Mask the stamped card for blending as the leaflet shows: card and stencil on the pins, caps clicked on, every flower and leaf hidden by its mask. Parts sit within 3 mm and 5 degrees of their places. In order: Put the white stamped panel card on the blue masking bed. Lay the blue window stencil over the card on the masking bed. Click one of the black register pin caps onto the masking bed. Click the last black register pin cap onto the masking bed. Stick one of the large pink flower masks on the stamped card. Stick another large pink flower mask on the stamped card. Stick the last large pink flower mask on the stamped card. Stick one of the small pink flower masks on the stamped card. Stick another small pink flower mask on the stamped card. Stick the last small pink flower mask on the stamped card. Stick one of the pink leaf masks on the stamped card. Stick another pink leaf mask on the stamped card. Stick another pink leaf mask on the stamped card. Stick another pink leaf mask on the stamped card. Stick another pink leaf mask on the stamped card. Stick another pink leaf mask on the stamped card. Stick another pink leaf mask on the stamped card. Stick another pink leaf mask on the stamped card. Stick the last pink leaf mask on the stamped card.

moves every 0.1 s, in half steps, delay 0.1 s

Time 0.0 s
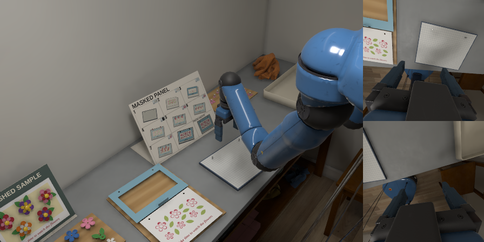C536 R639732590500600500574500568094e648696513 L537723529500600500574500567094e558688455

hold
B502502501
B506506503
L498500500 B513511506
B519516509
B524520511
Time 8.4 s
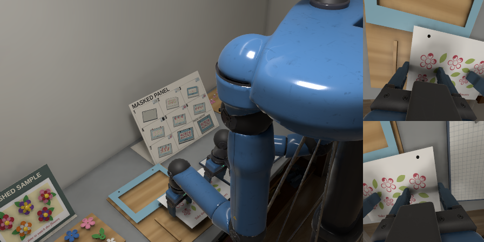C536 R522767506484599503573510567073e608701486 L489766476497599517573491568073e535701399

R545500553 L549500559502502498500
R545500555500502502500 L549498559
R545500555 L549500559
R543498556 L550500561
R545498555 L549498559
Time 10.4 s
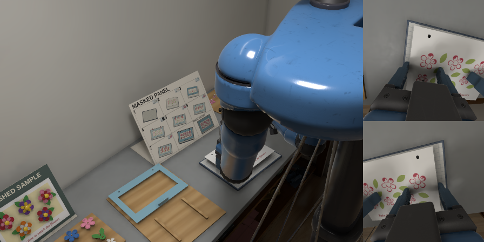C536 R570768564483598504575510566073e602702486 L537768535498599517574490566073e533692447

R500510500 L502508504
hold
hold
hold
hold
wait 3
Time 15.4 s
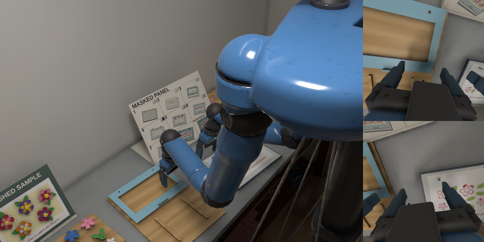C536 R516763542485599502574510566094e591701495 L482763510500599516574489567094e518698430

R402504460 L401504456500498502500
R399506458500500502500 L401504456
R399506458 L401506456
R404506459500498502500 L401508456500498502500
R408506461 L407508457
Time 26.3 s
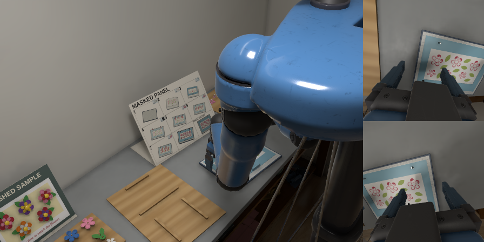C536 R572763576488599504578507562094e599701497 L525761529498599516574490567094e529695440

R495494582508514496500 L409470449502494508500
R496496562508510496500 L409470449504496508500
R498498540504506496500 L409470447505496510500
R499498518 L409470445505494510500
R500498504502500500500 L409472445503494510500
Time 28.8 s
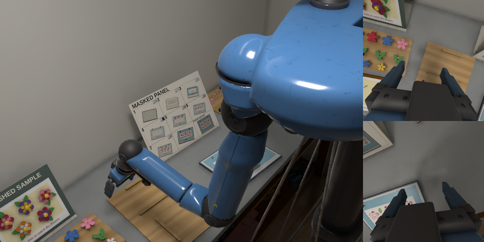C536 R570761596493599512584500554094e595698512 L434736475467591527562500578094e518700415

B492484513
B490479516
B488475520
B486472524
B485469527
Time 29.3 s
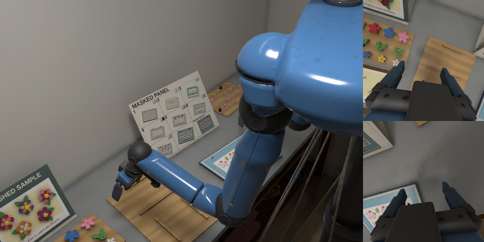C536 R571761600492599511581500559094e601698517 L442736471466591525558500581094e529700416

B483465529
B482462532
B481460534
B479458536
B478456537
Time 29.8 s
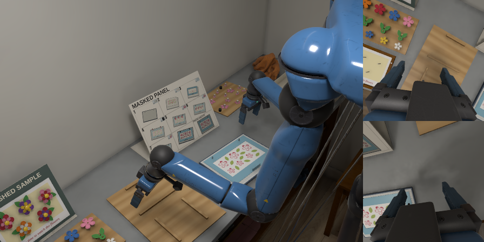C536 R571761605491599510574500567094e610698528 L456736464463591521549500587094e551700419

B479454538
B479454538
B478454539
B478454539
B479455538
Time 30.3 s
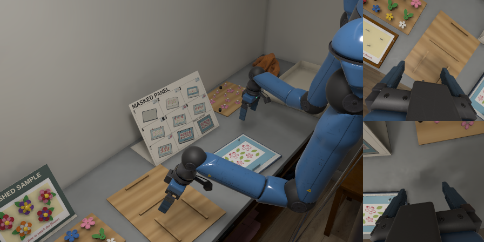C536 R571761615489599509563500578094e622698543 L481736457460591515535500594094e579700427

B479456537
B479458535
B481460534
B482462532
B483465529
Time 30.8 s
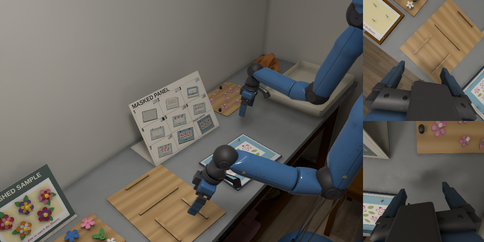C536 R570761623488599507551500586094e630698559 L503735454459591509521500598094e604700438

B485469526
B487473523
B488476520
B490481517
B492485513
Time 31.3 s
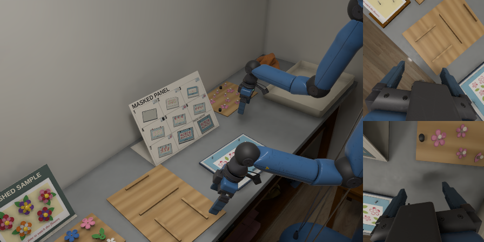C536 R569761629487599506543500590094e634698571 L517735455458591505512500599094e620700448

B495490509
B497494505
hold
hold
hold
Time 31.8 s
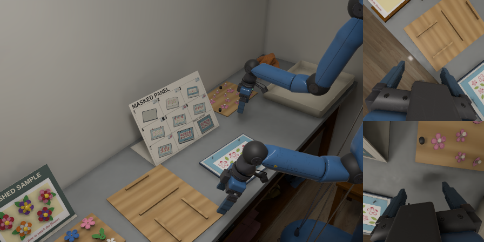C536 R568761631487599505540500592094e635698575 L523735455458591504508500600094e625700451

hold
hold
hold
hold
R500498500e500506500 L500498500e498506500
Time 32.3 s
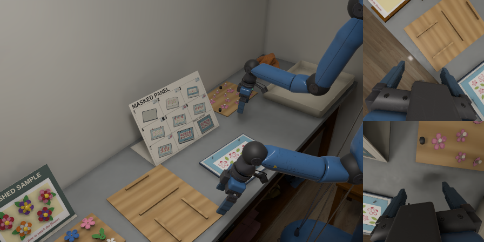C536 R568761631487599505540500592094e635698575 L522736454458591504509500600094e625700451

Re500514500 Le496512500
Re500520500 Le496518500
R500498500e500522500 Le494522500
Re500526500 Le492524500
Re500530500 L500498500e490528501
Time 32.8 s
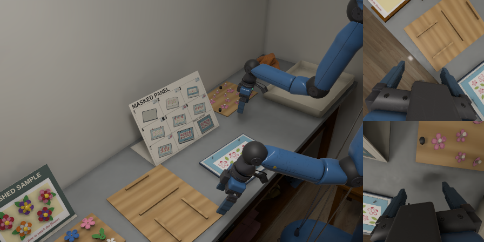C536 R568761630487599505540500592094e635702575 L522735454458591504508500600094e624704451

Re498534502 Le488532501
Re498538502 Le486536501
Re496540502 Le484538501
Re496540504 Le482538501
Re494538504 Le482536501
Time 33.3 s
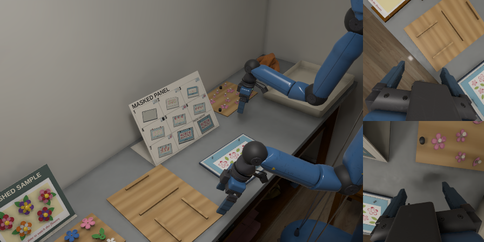C536 R568761630487599506540500592094e635712575 L522735454458591504508500600094e621713451

Re494538504 Le482534501
Re494536506 Le480534501
Re492536506 Le480534501
Re492536506 Le480534501
Re492536508 Le478534501
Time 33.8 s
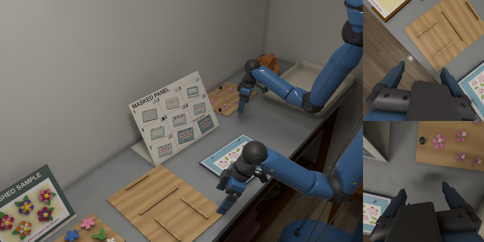C536 R568761631487599506540500592094e634722576 L522735454458591504508500600094e616723451

R500500500e490536509 L500500500e478532501
Re492530506 Le480528501
R500500500e492524506 L500500500e484522501
Re494520506 Le488518501
hold
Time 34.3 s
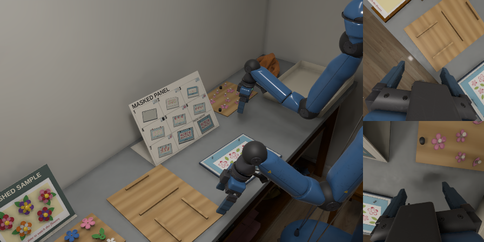C536 R568761631487599506540500592094e631731578 L522735454458591504508500600094e610731451

Re498510502 Le494510500
hold
hold
R500500500 L500500500
hold
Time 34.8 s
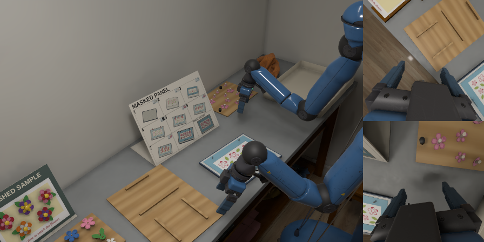C536 R568761631487599505540500592094e631733579 L522735454458591504508500600094e609733451

hold
hold
R485502513500496502460
R465506526502492504460
R444510541502488504460
R429516552502484506500
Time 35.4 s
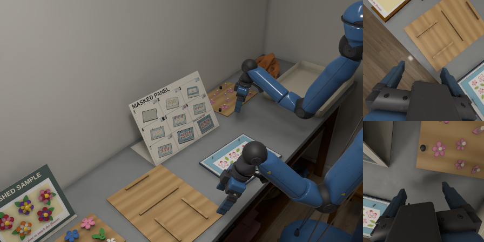C536 R562762634485599506536500593094e628732581 L522735454458591504508500600094e609733451

R423520557502482508460
R427522554502484508460
R444518541502488506469
R464514528502492504500
R483506513502496504500
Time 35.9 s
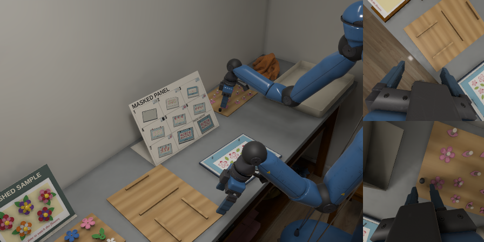C536 R544768647480598504523500597030e616723592 L522736455458591504508500600094e609733451

R494500504
R500500500
hold
hold
hold
R492506496500504500500
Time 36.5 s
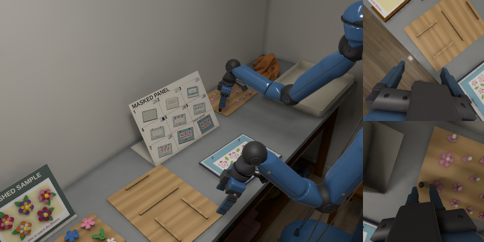C536 R543768649479598505522500598031e615722593 L522735454458591504508500600094e609733451

R486514493500506500500
R488522493500506500500
R494524496
R498522498
R500520500
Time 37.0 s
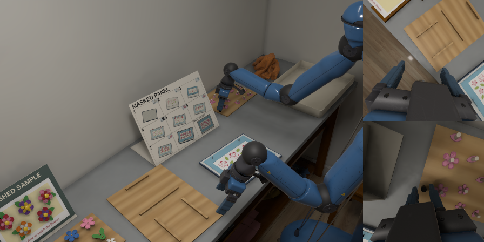C536 R540772647479598506525500597031e614721593 L522736454458591504508500600094e609733451

R502512500
hold
hold
R500498500500500500470
hold
R500500500
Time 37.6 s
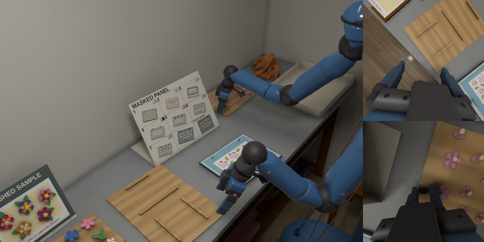C536 R540775647479598506525500597031e614721592 L522736454458591504508500600094e609733451

hold
hold
hold
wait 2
R500482500
R502462496
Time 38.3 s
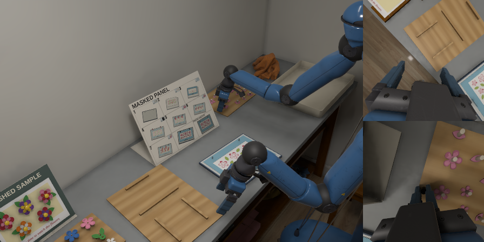C536 R540775647479598506525500597015e614721592 L522736454458591504508500600094e609733451

R507452476500500498500
R511452449
R516464425498498498500
R519480409
R514488399500498496500
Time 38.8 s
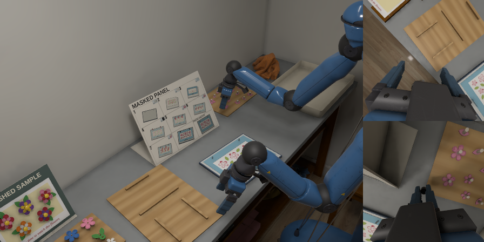C536 R543764635480598505525500597015e616725587 L522736454458591504508500600094e609733451

R504492398
R492494398498498498500
R482498401
R474500403498496500500
R468502404
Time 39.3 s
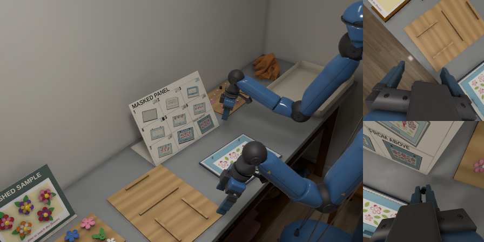C536 R542762607481598505523500597015e621731574 L522736454458591504508500600094e609733451

R463504406500498502500
R461504406500496502500
R461504408500496502500
R461504408500496502500
R461504406
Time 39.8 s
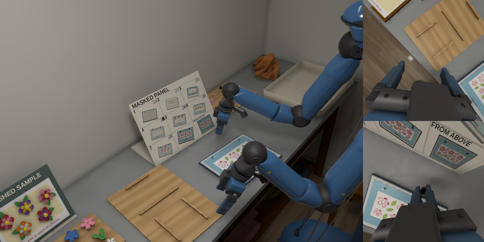C536 R533763583480598505520499598015e619731565 L522736454458591504508500600094e609733451

R461506406498496502500
R461508410
R465510416
R472508433500498502500
R481506455
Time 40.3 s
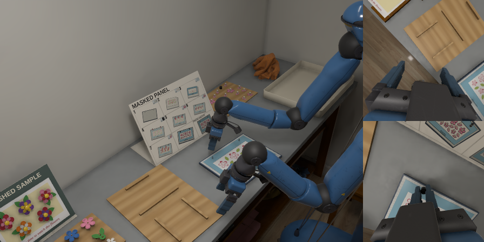C536 R522765556479598504518500598015e612728557 L522736454458591504508500600094e609733451

R489502479
R498500494
hold
hold
hold
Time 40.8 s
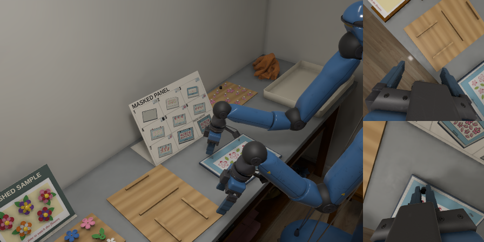C536 R520766552478598504517500599015e610727555 L522736455458591504508500600094e609733451

hold
R510508499
R518518497
R516522497
R508520498
R504516498
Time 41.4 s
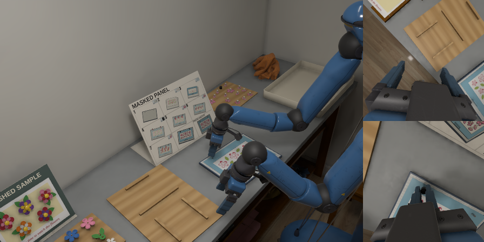C536 R523769551478598504517500599015e613729555 L522736454458591504508500600094e609733451

R502512500
R500508502
hold
hold
R500506500
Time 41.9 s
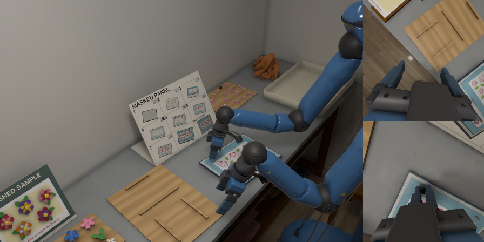C536 R523772551479598504517500599015e614729555 L522736454458591504508500600094e609733451

R500512500
R500512502
R500516502
R500518502
R500514502
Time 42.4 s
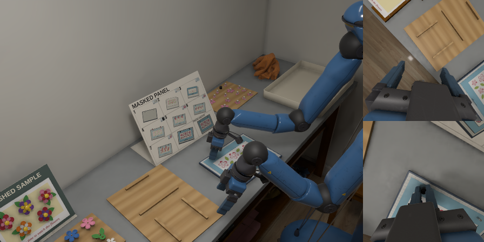C536 R523773551478597504517500599015e614729555 L523735454458591504508500600094e609733451

R500510502
R500504502
R500500502
R500496502
R500494502
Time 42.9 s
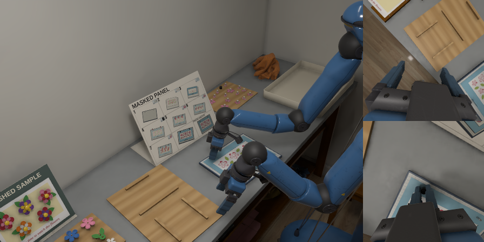C536 R523773551479598504517500599015e614730555 L522736454458591504508500600094e609733451

hold
hold
hold
R500496500
R500500500500498500511
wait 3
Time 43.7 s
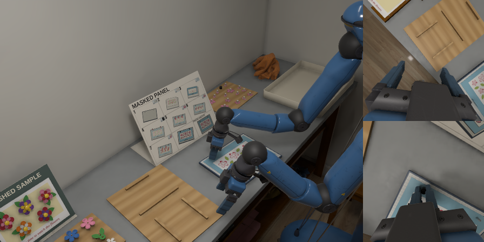C536 R523773551479598503516500599015e614729555 L522735454458591504508500600094e609733451

hold
hold
hold
hold
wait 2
R500482500
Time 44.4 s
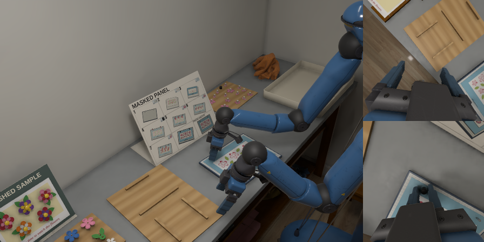C536 R523773551479598503516500599026e614729555 L522736454458591504508500600094e609733451

R502462504500502500504
R510450527500504502500
R517452557500504502500
R525464581500506502500
R530478596502508502500
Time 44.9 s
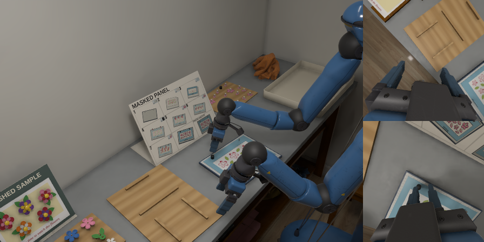C536 R525764558477597504518500598026e615730557 L522736454458591504508500600094e609733451

R532486600502508502500
R530486600500510502500
R530486602500510502500
R530486602502510502500
R528488603502512502500
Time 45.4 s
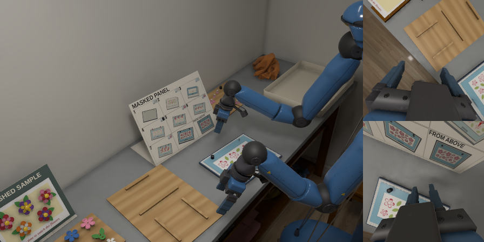C536 R533759585476597506526501596030e619731566 L522736454458591504508500600094e609733451

R528488603502512504500
R526490605502512504500
R526490605502514504500
R524490605502516504500
R520490605504516504500
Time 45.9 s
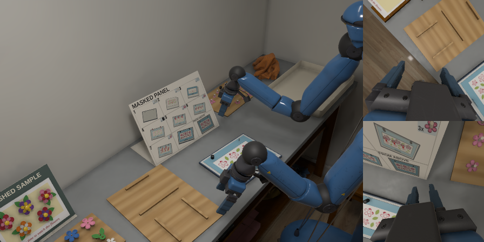C536 R540756614473596510537501593030e621731575 L522736454458591504508500600094e609733451

R518492607504516506500
R518492607504518508500
R514492607506520508500
R512494607508522508500
R508496610509522510500
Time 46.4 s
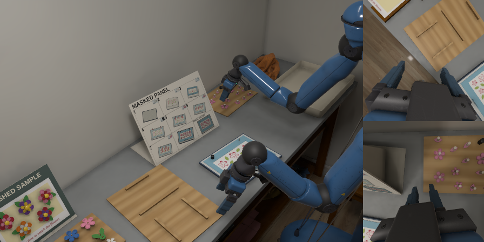C536 R544754641470594517551501586030e620727586 L522736454458591504508500600094e609733451

R506496610509522510500
R504496610509522510500
R504496610508522508500
R504496610506520506500
R504496608506516506500
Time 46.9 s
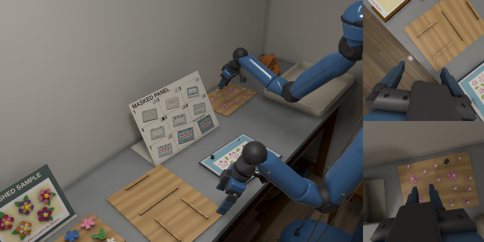C536 R546753675468590531569500572030e617720599 L522736454458591504508500600094e609733451

R504496606506514506500
R506494600504514504500
R505494580504512502500
R501496552
R499496526502504502500
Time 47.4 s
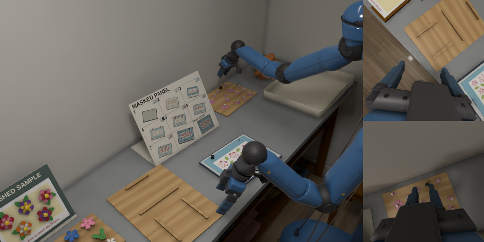C536 R547752703469587538578500562030e612704616 L522735455458591504509500600094e609733451

hold
hold
hold
hold
hold
